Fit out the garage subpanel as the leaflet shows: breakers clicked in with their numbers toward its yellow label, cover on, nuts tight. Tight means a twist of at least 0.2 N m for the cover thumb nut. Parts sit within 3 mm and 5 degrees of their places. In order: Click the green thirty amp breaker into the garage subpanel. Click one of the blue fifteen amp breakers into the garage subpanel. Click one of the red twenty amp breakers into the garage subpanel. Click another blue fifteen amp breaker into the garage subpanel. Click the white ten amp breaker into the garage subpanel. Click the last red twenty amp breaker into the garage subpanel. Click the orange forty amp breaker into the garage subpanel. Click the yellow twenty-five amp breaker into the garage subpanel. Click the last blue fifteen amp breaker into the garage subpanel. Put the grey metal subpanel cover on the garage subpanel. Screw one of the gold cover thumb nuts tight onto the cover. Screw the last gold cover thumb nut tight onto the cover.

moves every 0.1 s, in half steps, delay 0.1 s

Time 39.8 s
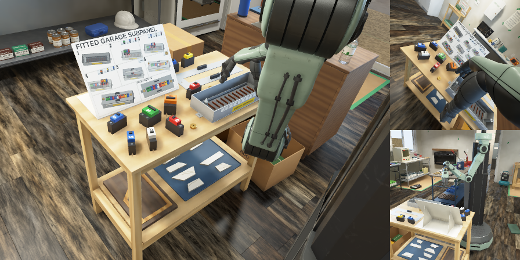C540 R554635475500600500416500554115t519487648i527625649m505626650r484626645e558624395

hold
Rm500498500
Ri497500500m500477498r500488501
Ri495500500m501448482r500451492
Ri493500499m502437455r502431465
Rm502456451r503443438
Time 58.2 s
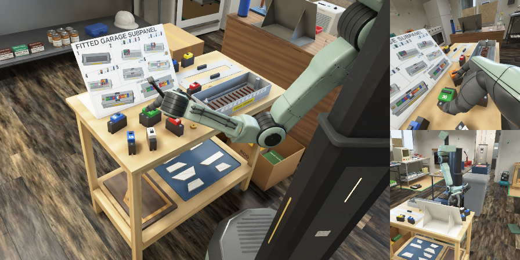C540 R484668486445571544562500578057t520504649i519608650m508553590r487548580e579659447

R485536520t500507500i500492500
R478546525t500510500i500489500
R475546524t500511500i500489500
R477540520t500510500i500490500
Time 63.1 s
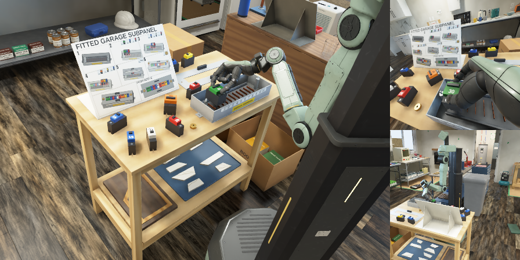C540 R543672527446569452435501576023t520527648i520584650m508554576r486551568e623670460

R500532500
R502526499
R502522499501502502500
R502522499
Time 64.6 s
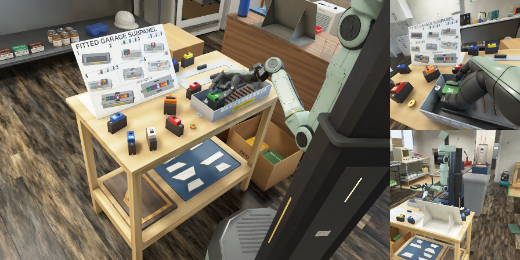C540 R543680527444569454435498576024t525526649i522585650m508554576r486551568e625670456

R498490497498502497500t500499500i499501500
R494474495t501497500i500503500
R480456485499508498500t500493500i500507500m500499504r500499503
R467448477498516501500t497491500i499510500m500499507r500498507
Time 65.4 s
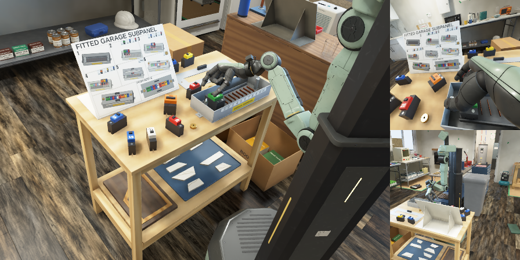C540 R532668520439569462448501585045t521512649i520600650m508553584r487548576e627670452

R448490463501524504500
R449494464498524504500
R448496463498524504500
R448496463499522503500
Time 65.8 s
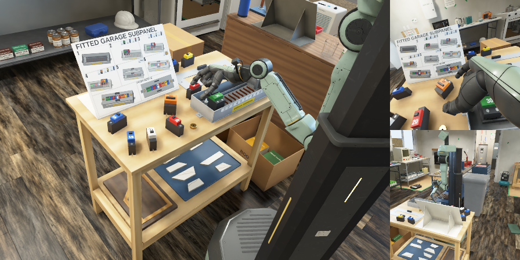C540 R519666511430567476468501595057t520504649i520608650m508552589r487548579e632670450

R449496464499522503500
R449498464499522503500
R448500463499524503500
R444498461499526503500
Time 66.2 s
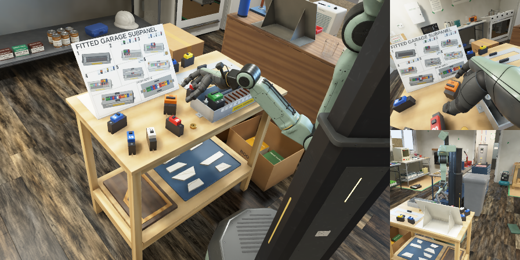C540 R508665504426566487483500598057t520504649i520608650m508552589r487548579e629670453

R443500459499526503500
R436500456499528503500
R427500450499530503500
R422500446501532502500
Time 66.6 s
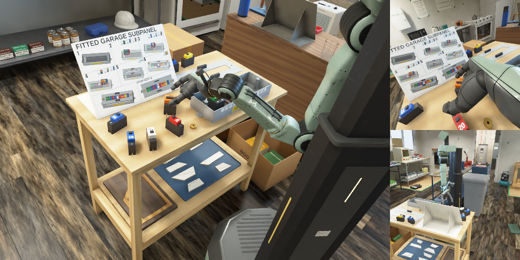C540 R495665496423564503504500600057t520504649i520608650m508552589r487548579e617670456

R418502444501534502500
R418502444499534503500
R427502450499532503500
R436504456500528500500
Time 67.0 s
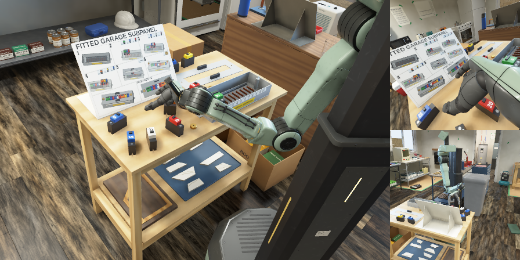C540 R475665483426562526533500594057t520504649i520608650m508552589r487548579e587662449

R439504460500526500500
R444504463499522503500
R449508464499520503500
R457512469500518500500
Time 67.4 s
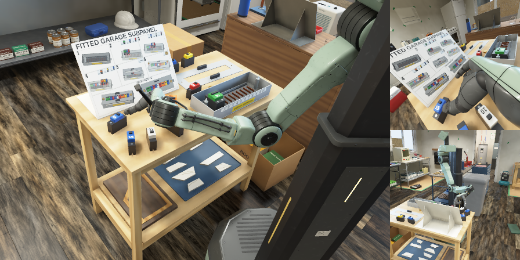C540 R463666475432560541551500586057t520504649i520608650m508552589r487548579e568652442

R467514477500514500500
R475516485498508501500
R488512493497504499500
R498508497
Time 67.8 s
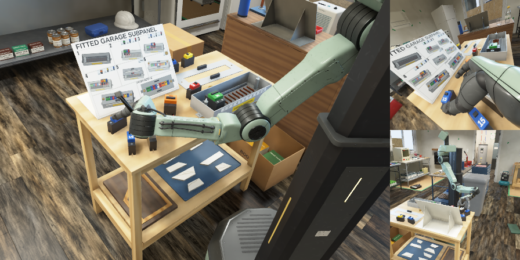C540 R456669471435560547559500581057t520504649i520608650m508552589r487548579e560645438

hold
R500502500
hold
hold
hold
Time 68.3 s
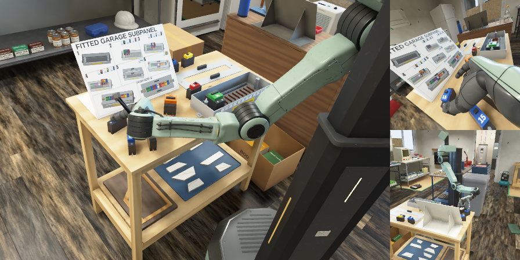C540 R456670471436560547559500580057t520504649i520608650m508552589r487548579e559644438

R490514510t500503500i500498500
R477530520t500507500i500495500
R469540526502500499500t500510500i500492500
R469540526t500511500i500490500
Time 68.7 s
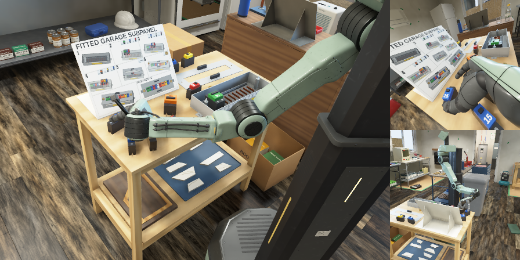C540 R452675473436560548560500580050t520508649i520604650m508552589r487548579e557642439

R475534520500500500500t500511500i500489500
R481526515t500510500i500489500
R488516511t500509500i500489500
R492508506t500509500i500490500
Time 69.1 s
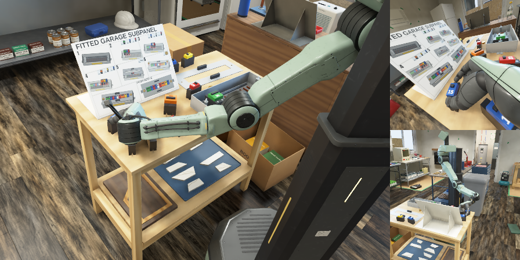C540 R447682478436560548560499580030t520522649i520590650m508552589r487548579e550636440

R497504502t500509500i500494500
Rt500498500i500498500
Rt500506499i501489498m500500499r500500499
Rt501515496i502481495m500500496r500500496
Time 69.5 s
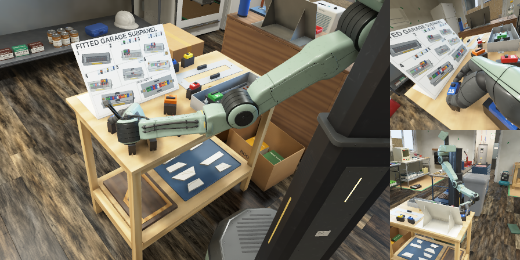C540 R446682478436560548560499580024t520525649i520586651m508552589r487548579e549634440

R500498500t502522494i504477493
R507480503500498500500m500500496r500500496
R512462507500496500500t502524494i504477494m500500496r500500497
R523464513500492500500i502478494m500500496r500500497
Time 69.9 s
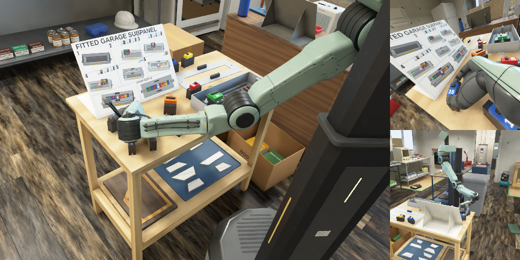C540 R447680479436560547559499581022t519526648i521583650m508552584r487548574e551636441

R531472517501490502500m500500496r500501497
R534476518501488502500
R532474519501488502500m500500496r500501497
R537476523501488502500
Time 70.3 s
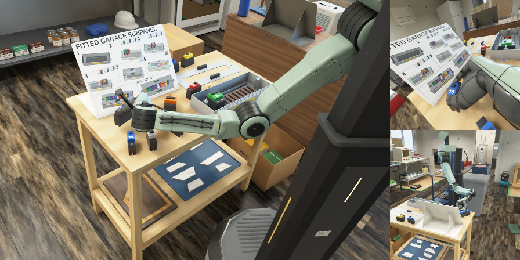C540 R453673482432561541552500586022t519526648i520583650m508552579r487549571e562647444

R546480524500484500500m500501498r500501498
R552482527500482500500
R555480530501482502500m500502499r500502498
R559480533503480501500
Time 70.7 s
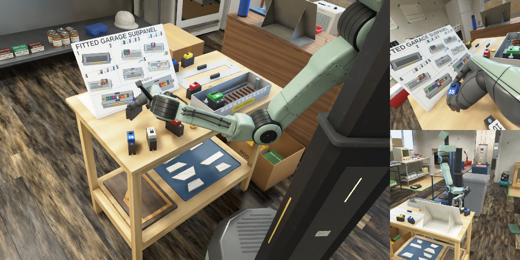C540 R465668488427561530539500592023t519526648i520583650m508553576r487551568e580659450

R565480538503476501500
R571482541501474502500
R579482545501472502500
R588482551500470500500
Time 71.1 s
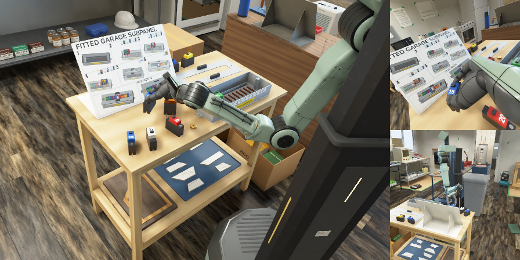C540 R481664496422561515519500598023t519526648i520583650m508554576r487552567e601667456

R590482550500468500500
R582484546501470502500
R574488541501474502500
R569490540501476502500
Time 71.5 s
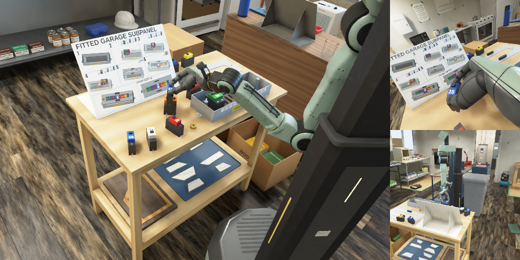C540 R497661505420561498498500600023t519526648i520583650m508554576r487552567e618670457

R562492538500478500500
R557492534500478500500
R556492532500480500500
R557494534500480500500
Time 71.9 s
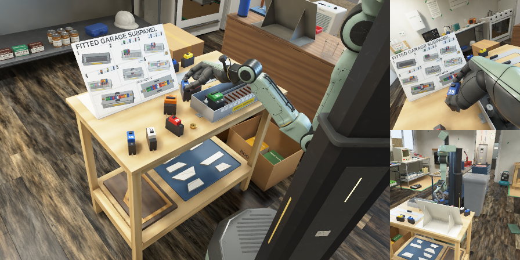C540 R511659512422560484480500598023t519526648i520583650m508554576r487552567e628670454

R556494532500480500500
R556494532500480500500
R556494532500478500500
R557494534500478500500
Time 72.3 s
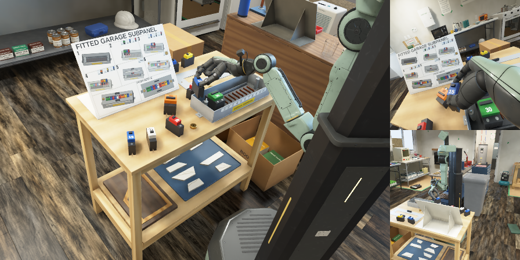C540 R525657520426560470463500593023t519526648i520583650m508554576r487552567e628670452

R558496535502478499500
R558498535502476499500
R561498536500474500500
R566502540499474498500
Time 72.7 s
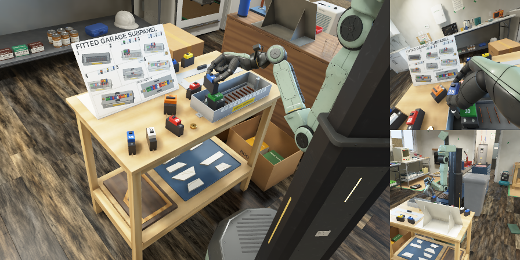C540 R539657527432560458447499585023t519526648i520583650m508554576r487552567e624670458

R566508540499474498500
R549514529499480498500
R530516519499486498500
R513514508
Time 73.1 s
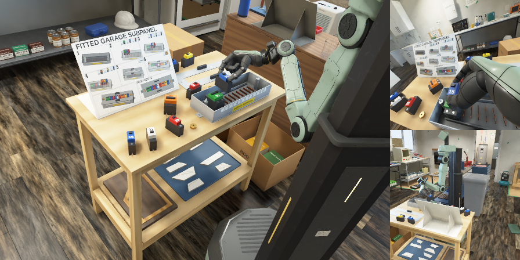C540 R551659534439560448434499576023t519526648i520583650m508554576r487552567e623669468

R504510502
R500506500
hold
hold
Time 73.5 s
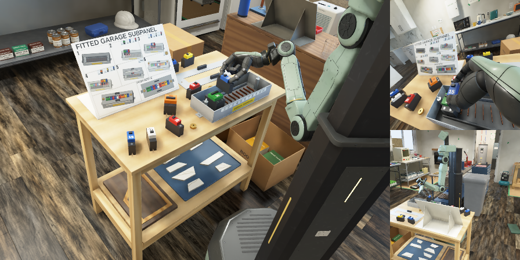C540 R551661534440560447434499575023t519526648i520583650m508554576r487552567e623669468

R496508501499500498500
R496518501
R497526499499500498500
R500532500
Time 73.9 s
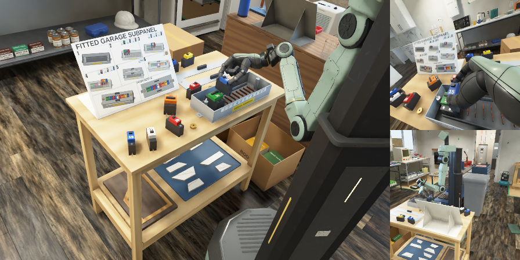C540 R550664534440560447434501575023t519526648i520583650m508554576r487552567e623669467

R500538500
R499538498
R499538498
R499538498
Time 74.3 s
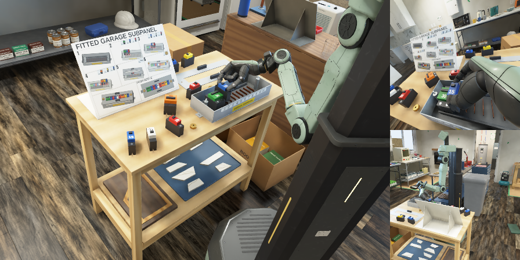C540 R550672534440560447434501575023t519526648i520583650m508554576r487552567e623670465

R499534498
R499528498
R500524500
R502522499503500501500
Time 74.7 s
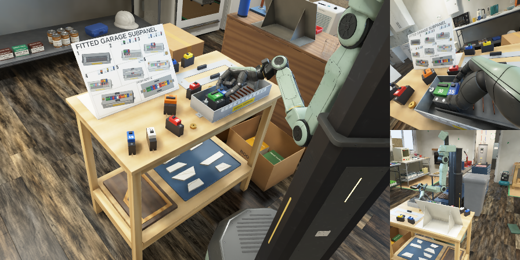C540 R550679533440560447434501575023t519526648i520583650m508554576r487552567e624670462

R502524496503500501500
R502528496
R502526496499500498500t499523495i503476494
hold
